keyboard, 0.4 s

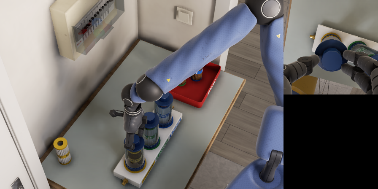R -48 1385 920, -1 100 1, 26 0 96, 46, tips 0 -34 176, 15 34 178, -15 33 178. Camera 2472, -1 77 63, 100 1 0

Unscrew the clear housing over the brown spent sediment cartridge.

> a1 e44 j1 index 0 -1 0
